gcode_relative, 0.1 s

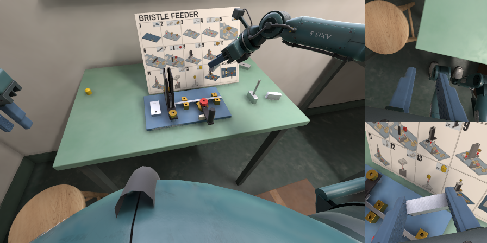R 613 -250 955, 53 46 -71, 66 -75 0, 51. L 400 301 982, 0 0 -100, 0 -100 0, 29. Base. Head -12 50. Camera 105 -16 1256, 63 -13 -77, -21 -98 0

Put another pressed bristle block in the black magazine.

T1 G91 G1 X-4.0 Y16.2 Z6.0 A0.0 B-0.1 C4.1 S41.4
